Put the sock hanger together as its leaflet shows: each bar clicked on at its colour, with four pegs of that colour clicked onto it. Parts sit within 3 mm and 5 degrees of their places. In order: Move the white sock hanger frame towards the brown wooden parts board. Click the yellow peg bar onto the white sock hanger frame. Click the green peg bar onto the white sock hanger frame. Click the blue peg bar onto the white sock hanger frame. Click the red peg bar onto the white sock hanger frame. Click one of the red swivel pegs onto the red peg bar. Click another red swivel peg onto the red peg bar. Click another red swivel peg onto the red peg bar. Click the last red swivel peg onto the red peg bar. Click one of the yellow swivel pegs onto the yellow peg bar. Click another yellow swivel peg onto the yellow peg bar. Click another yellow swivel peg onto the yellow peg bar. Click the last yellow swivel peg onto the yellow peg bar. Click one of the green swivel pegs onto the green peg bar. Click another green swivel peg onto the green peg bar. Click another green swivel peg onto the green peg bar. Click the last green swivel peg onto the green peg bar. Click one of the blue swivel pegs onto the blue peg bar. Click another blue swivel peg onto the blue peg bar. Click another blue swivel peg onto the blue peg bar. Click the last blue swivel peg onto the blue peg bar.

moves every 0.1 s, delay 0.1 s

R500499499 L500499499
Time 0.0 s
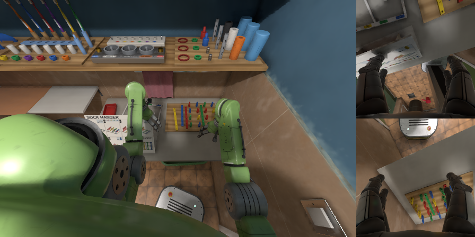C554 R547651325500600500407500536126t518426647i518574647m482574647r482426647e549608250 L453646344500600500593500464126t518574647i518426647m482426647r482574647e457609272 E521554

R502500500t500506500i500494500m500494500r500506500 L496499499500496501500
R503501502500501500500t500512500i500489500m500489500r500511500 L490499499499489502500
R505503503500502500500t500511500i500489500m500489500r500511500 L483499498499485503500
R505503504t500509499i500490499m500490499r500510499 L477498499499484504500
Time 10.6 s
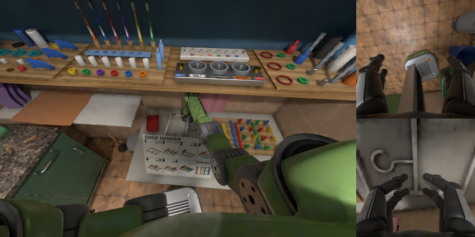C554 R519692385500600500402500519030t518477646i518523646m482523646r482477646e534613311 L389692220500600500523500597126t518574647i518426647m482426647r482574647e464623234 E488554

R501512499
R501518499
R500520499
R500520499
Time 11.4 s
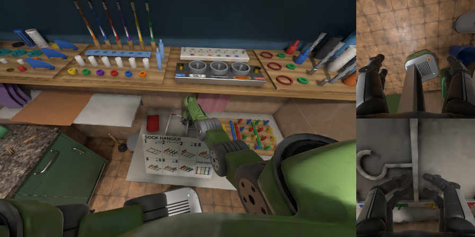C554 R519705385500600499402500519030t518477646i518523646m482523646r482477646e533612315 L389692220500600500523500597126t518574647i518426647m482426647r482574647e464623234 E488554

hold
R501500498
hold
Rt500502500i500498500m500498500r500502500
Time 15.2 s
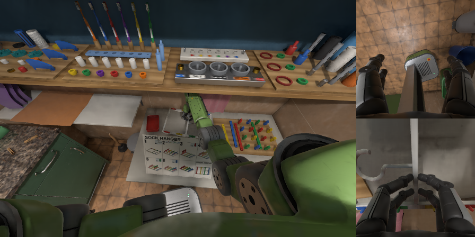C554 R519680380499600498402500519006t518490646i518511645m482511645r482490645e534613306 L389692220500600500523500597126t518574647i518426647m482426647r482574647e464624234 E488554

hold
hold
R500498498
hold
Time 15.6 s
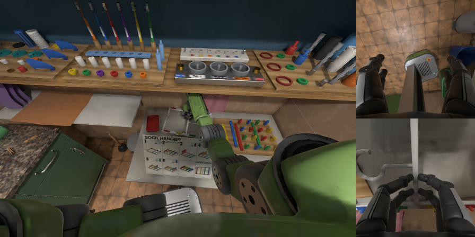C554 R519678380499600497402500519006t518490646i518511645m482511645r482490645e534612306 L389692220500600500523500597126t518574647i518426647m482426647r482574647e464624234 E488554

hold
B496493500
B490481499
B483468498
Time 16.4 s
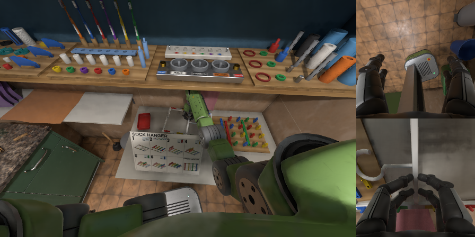C554 R520678380499600497402500519006t518490646i518511645m482511645r482490645e532612307 L390692219500600500523500597126t518574647i518426647m482426647r482574647e462624235 E488554

B474453497
B479462498
B485473498
R496499500 B493486499
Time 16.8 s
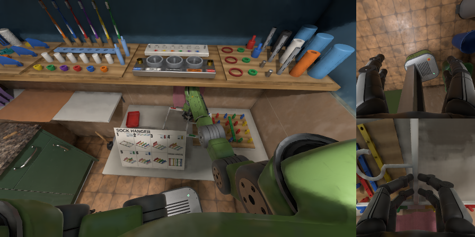C554 R518678381499600497402499519006t518490646i518511645m482511645r482490645e532612307 L388692220499600500523500597126t518574647i518426647m482426647r482574647e462624235 E488554

B497493499
B498489499
B496477499
B494465498
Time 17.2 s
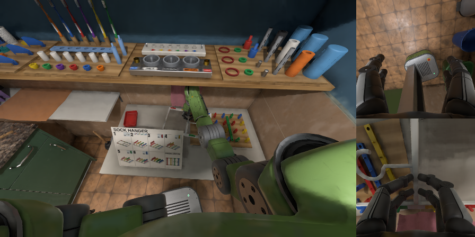C554 R520678380500600497402500519006t518490646i518511645m482511645r482490645e535612307 L390693220501600500523500597126t518574647i518426647m482426647r482574647e465624234 E488554

B491455497
B489448496
B488443497
B488440497
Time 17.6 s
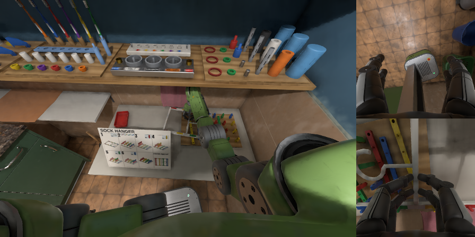C554 R520679380499600497402499519006t518490646i518511645m482511645r482490645e531612306 L389692220500600500523500597126t518574647i518426647m482426647r482574647e462624234 E488554

B488439497
B489441496
B490445496
B490451497
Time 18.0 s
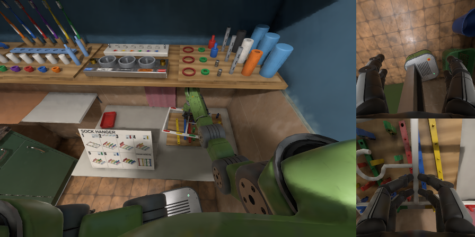C554 R519678380499600497402500519006t518490646i518511645m482511645r482490645e531612307 L389692220500600500523500597126t518574647i518426647m482426647r482574647e461624234 E488554

B491458497
B494468498
B496479499
hold
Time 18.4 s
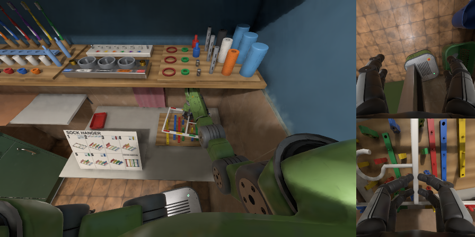C554 R518678380498600497402499519006t518490646i518511645m482511645r482490645e531612307 L388692220499600500523500597126t518574647i518426647m482426647r482574647e460624234 E488554

hold
hold
hold
hold
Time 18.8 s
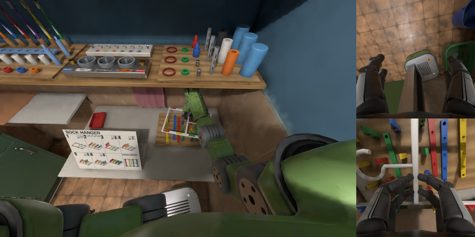C554 R519678380499600497402500519006t518490646i518511645m482511645r482490645e534612307 L389693220500600500523500597126t518574647i518426647m482426647r482574647e464624234 E488554

hold
hold
hold
hold
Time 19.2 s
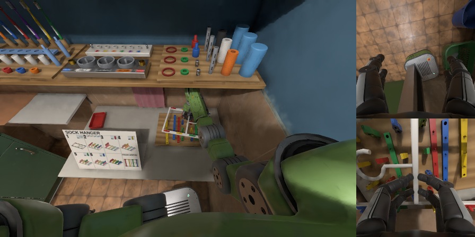C554 R519678380499600497402500519006t518490646i518511645m482511645r482490645e534612306 L389692220500600500523500597126t518574647i518426647m482426647r482574647e463624234 E488554

hold
R497498492
R496499483500499500500
R494500474
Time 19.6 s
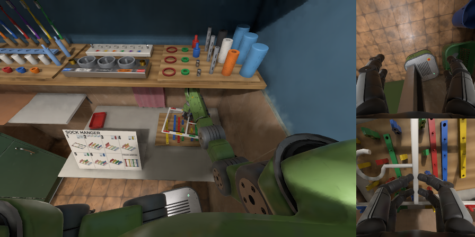C554 R519678378499600497402500519006t518490646i518511645m482511645r482490645e535612305 L389692220500600500523500597126t518574647i518426647m482426647r482574647e464624234 E488554

R492499468500498500500
R490499461499497500500
R488500455499496500500
R486501451499496500500
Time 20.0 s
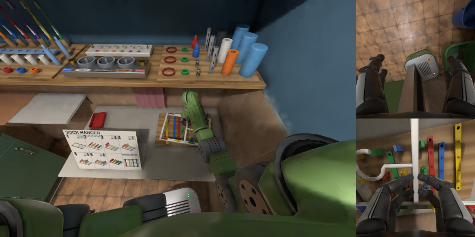C554 R515678365499600497401500515006t518490646i518511645m482511645r482490645e534618294 L389692220500600500523500597126t518574647i518426647m482426647r482574647e464624234 E488554

R486501449499495500500
R486500449499495500500
R486501449498495500500
R486501449498496500500
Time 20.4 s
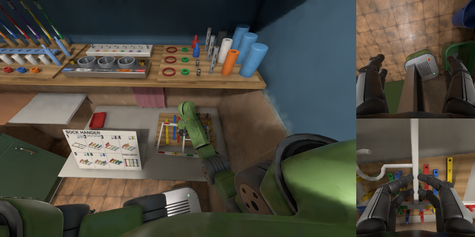C554 R509679344500600498400500509006t518490646i518511645m482511645r482489645e536623276 L389692220500600500523500597126t518574647i518426647m482426647r482574647e464624235 E488554

R486503449499496500500
R487508450499497500500
R488515454499497500500
R491526466
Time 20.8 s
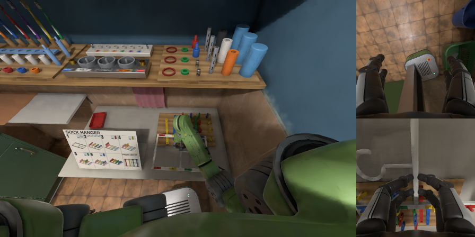C554 R503681323500600497400500503006t518490646i518511645m482511645r482489645e540626260 L389692220500600500523500597126t518574647i518426647m482426647r482574647e464624235 E488554

R495535479e507508488
R498534491
R499528497
R500521500
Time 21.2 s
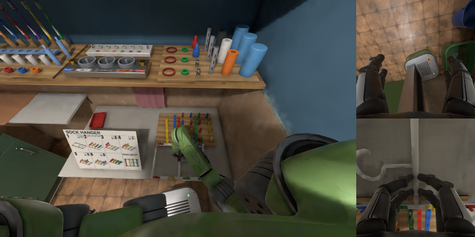C554 R501695316500600497400500502006t518490646i518511645m482511645r482489645e544630254 L389692220500600500523500597126t518574647i518426647m482426647r482574647e464624235 E488554

R501515500
R501507499
hold
R500499499
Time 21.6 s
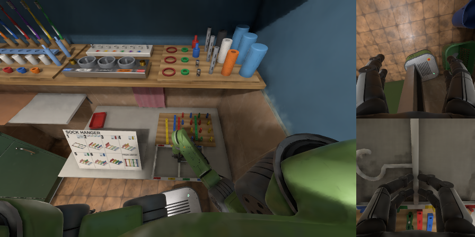C554 R501700316500600497400500502006t518490646i518511645m482511645r482489645e544632254 L389692220500600500523500597126t518574647i518426647m482426647r482574647e464624235 E488554

hold
R500500500
R501504500
R501509500
R500511500
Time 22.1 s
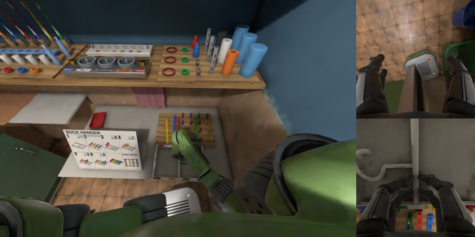C554 R501701316500600497400500502006t518490646i518511645m482511645r482489645e544632254 L389692220500600500523500597126t518574647i518426647m482426647r482574647e464624235 E488554

R500510500i500467479m500468480r500529483
R500508499
R501505499
R501502499
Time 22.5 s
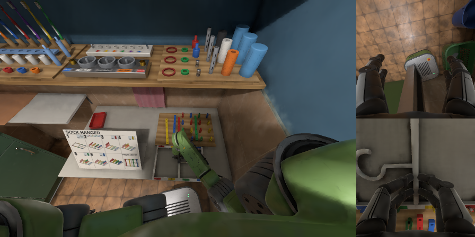C554 R501706316500600497400500502006t518490646i518511645m482511645r482489645e543633254 L389692220500600500523500597126t518574647i518426647m482426647r482574647e464624235 E488554

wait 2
Rt500518490i500474485m500475486r500523488
Rt500506497i500490496m500491496r500508497
Rt500499500i500501500m500501500r500499500
Rt500499500i500501500m500501500
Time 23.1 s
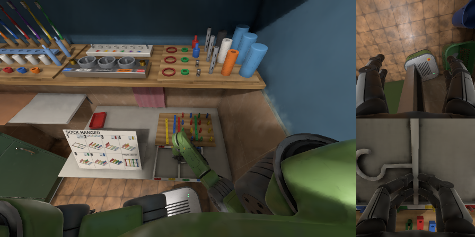C554 R501707316500600497400500502007t518489646i518511646m482511645r482489645e543634254 L389692220500600500523500597126t518574647i518426647m482426647r482574647e464624235 E488554

Rt500499500i500502500m500501500r500499500
Rt500499500i500502500m500501500r500498500
Rt500494500i500505500m500505500r500495500
Rt500492500i500507500m500508500r500492500
Rt500493500i500507500
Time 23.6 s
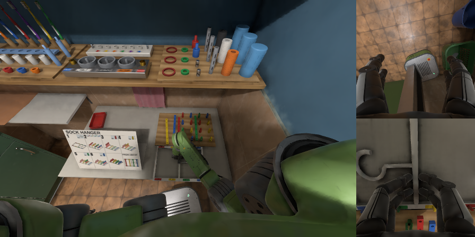C554 R501706316500600497400500502013t518486646i518515646m482514646r482486646e543634254 L389692220500600500523500597126t518574647i518426647m482426647r482574647e464624235 E488554

Rr500495501
hold
hold
R500498499
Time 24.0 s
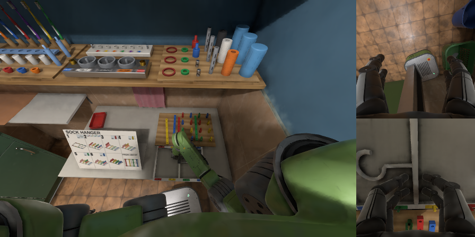C554 R501706316500600496400500502028t518478646i518522646m482522646r482478646e543634254 L389692220500600500523500597126t518574647i518426647m482426647r482574647e464624235 E488554

R500488499
R500475500
R499463503
R496458509
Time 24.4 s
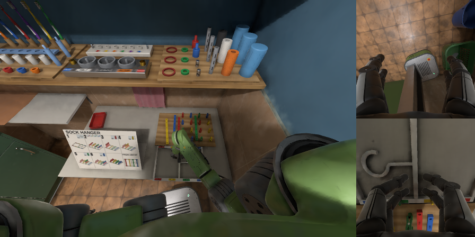C554 R501699316500600497400500502028t518478646i518522646m482522646r482478647e544632254 L389692220500600500523500597126t518574647i518426647m482426647r482574647e464624235 E488554

R489465523
R482477537500499499500
R478488546500498499500
R477495548501497500500
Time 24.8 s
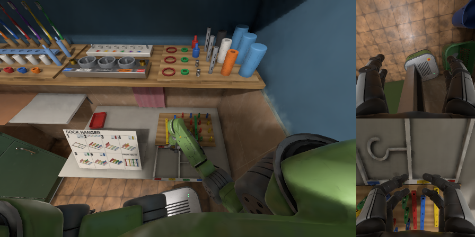C554 R495687327500600497400500501028t518478646i518522646m482522646r482478647e538629263 L389692220500600501523500597126t518574647i518426647m482426647r482574647e464624235 E488554

R477498548502496500500
R478499547502496500500
R478499547502496501500
R478500546502496501500
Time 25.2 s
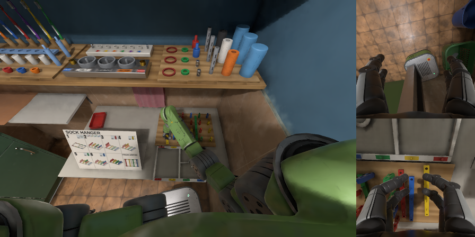C554 R486686347501600498400501496028t518478646i518522646m482522646r482478647e527625281 L389692220500600500523500597126t518574647i518426647m482426647r482574647e464624234 E488554

R480502542502497501500
R483505536502498501500
R488509526
R493510516502499501500
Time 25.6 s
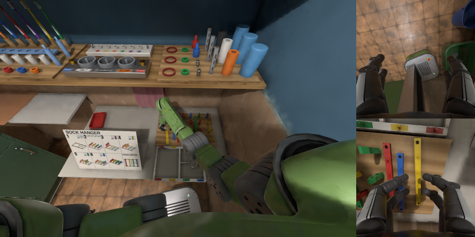C554 R478688364501600499400501492028t518478646i518522646m482522646r482478647e518617297 L389692220500600500523500597126t518574647i518426647m482426647r482574647e464624234 E488554

R497507506
hold
hold
R501500499
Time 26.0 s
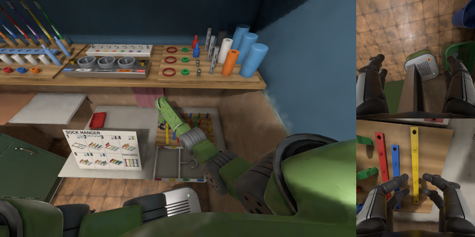C554 R476690367500600500400500491028t518478646i518522646m482522646r482478647e515615302 L389692220500600500523500597126t518574647i518426647m482426647r482574647e464624234 E488554

R501503500
R501513500
R500523500
R500527500
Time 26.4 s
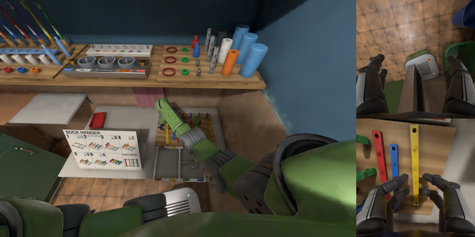C554 R476694367500600500400500491028t518478646i518522646m482522646r482478647e515615302 L389692220500600500523500597126t518574647i518426647m482426647r482574647e464624234 E488554

R501525500501500501500
R501519499
R501513498
hold
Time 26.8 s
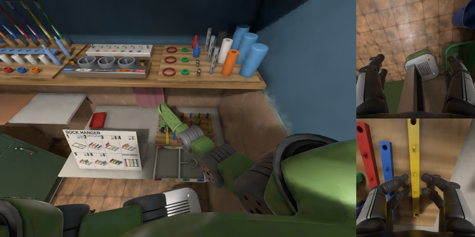C554 R476704367500600500400500491028t518478646i518522646m482522646r482478647e514615304 L389692220500600500523500597126t518574647i518426647m482426647r482574647e464624234 E488554

R501502499
Rt500499500
Ri500500501
Rt500502501i500499501m500498501r500502501
Rt500507501i500493501m500493501r500508501
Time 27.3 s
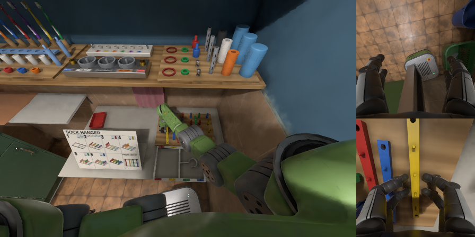C554 R476704368500600501400500491028t518478646i518522646m482522646r482478646e513615305 L389693220500600500523500597126t518574647i518426647m482426647r482574647e464624235 E488554

Rt500509500i500492500m500492500
Rt500511496i500483494m500484494r500517494
Rt500521490i500469485m500470485r500531484
Rt500527485i500462477m500463477r500539476
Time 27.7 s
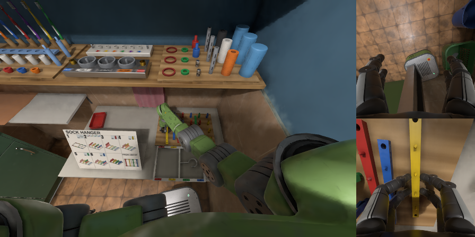C554 R476704368500600501400500491014t518485646i518515646m482515646r482484647e513615305 L389693220500600500523500597126t518574647i518426647m482426647r482574647e464624235 E488554

R500499498i500464479m500464479r500537478
R500488498m500465479
R501474498
R502461494
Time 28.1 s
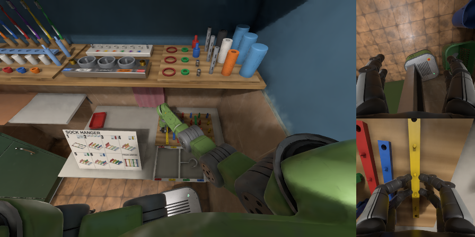C554 R476703367500600500400500491012t518486645i518514645m482513645r482486646e514615304 L389692220500600500523500597126t518574647i518426647m482426647r482574647e464624234 E488554

R503457487
R506467470500501500500
R509482454499502499500
R510494445499503499500
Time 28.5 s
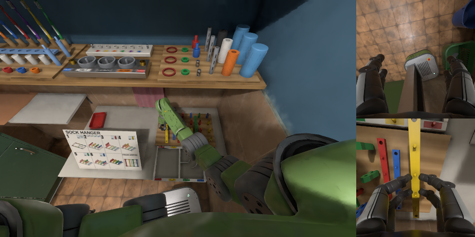C554 R477688362499600502400499492011t518486645i518514645m482513645r482486646e518619295 L389692220500600500523500597126t518574647i518426647m482426647r482574647e464624234 E488554

R510498444499503499500
R511500444499503499500
R510500444499503500500
R511501444499503500500
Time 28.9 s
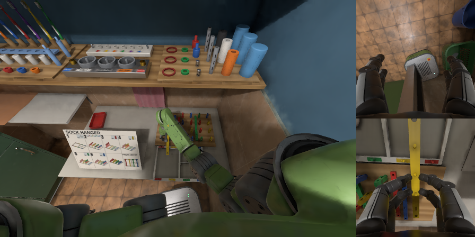C554 R481686342500600502400500495011t518486645i518514645m482513645r482486645e527627276 L389692220500600500523500597126t518574647i518426647m482426647r482574647e464624235 E488554

R511501444499503499500
R511500444499503499500
R510500445499503499500
R509502450498503500500
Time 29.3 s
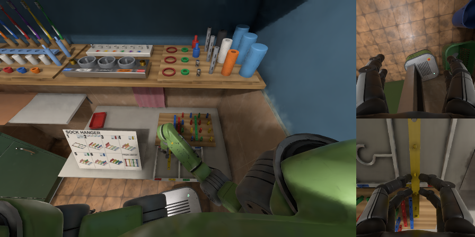C554 R485686316500600502400500500011t518486645i518514645m482513645r482486645e538631259 L389692220500600500523500597126t518574647i518426647m482426647r482574647e464624235 E488554

R508505457498502500500
R506508469
R504510481
R502507491
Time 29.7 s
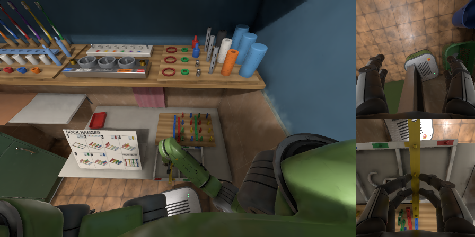C554 R488688299500600501400500503011t518486645i518514645m482513645r482486645e548632250 L389692220500600500523500597126t518574647i518426647m482426647r482574647e464624235 E488554

hold
hold
hold
R501505508500500501500
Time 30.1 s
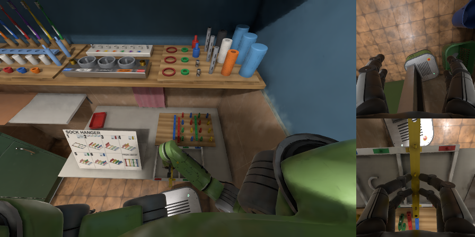C554 R489690296500600500400500503011t518486645i518514645m482513645r482486645e549633249 L389692220500600500523500597126t518574647i518426647m482426647r482574647e464624235 E488554

R503512516500499502500
R503517519
R503519518500499502500
R502518513
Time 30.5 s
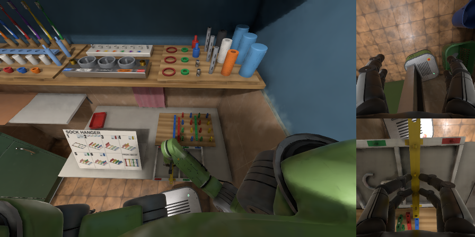C554 R490694302499600500400499502011t518486645i518514645m482513645r482486645e547634250 L389692220500600500523500597126t518574647i518426647m482426647r482574647e464624235 E488554

R501514506
R501508502
R501502500
hold
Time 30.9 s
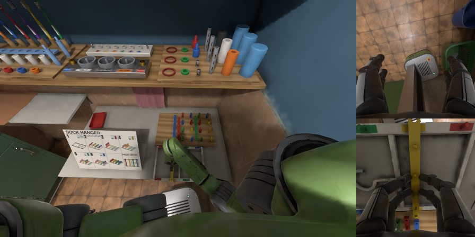C554 R490700305497600500400497502011t518486645i518514645m482513645r482486645e546635251 L389692220500600500523500597126t518574647i518426647m482426647r482574647e464624235 E488554

hold
hold
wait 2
R500499501501499500500
R500499502501499499500
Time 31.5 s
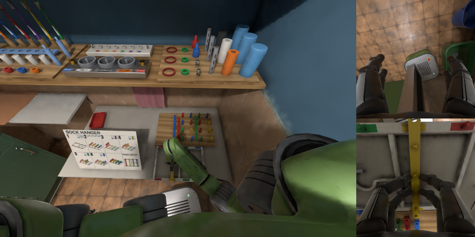C554 R490700305497600500400497502011t518486645i518514645m482513645r482486645e546635251 L389692220500600500523500597126t518574647i518426647m482426647r482574647e464624235 E488554

R500501502
R500505501
R500508500
R500510499
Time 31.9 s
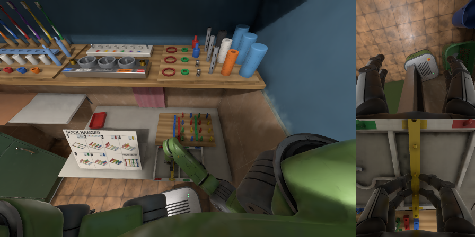C554 R490701306498600501400498501011t518486645i518514645m482513645r482486645e545636251 L389692220500600500523500597126t518574647i518426647m482426647r482574647e464624235 E488554

R501512499
R501513499
R501511499
R501509499500499500500
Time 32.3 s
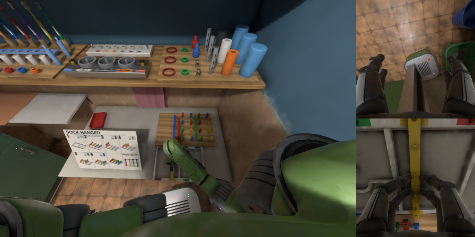C554 R490704307498600501400498501011t518486645i518513645m482513645r482486645e545636252 L389693220500600501523500597126t518574647i518426647m482426647r482574647e464624235 E488554

R501502500
R501494500
R501493500
R500494500
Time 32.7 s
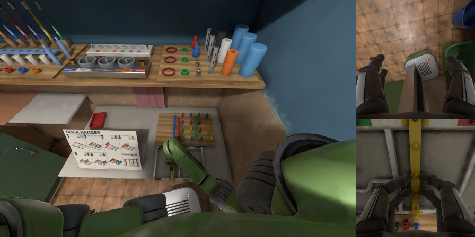C554 R490704306498600501400498500011t518487645i518514645m482513645r482486645e545636251 L389693220500600500523500597126t518574647i518426647m482426647r482574647e464624235 E488554

hold
hold
hold
hold
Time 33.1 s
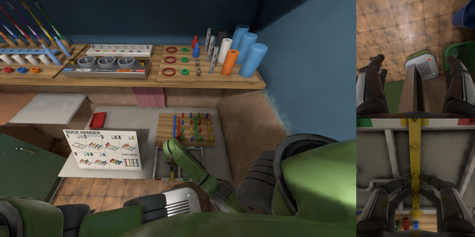C554 R490702306498600501400498500011t518487645i518514645m482513645r482486645e545636251 L389692220500600500523500597126t518574647i518426647m482426647r482574647e464624235 E488554

R500501500t500519491i500471485m500472485r500529485
R500502500t500507497i500489496m500490496r500511496
R500502499t500499500i500501500m500501500r500499500
R501499499t500499500m500501500
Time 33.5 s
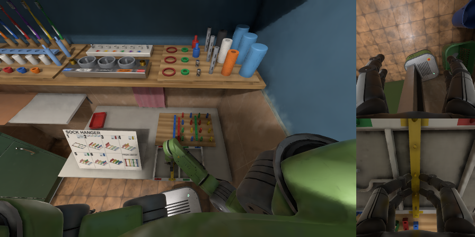C554 R490703306498600501400498500012t519486645i518514646m482514646r482485646e545636251 L389692220500600500523500597126t518574647i518426647m482426647r482574647e464624235 E488554

R501488499t500499500i500501500m500501500r500499500
R501475501t500498500i500501500m500501500r500499500
R505466507t500496500i500505500m500505500r500496500
R511464515t500495500r500495500
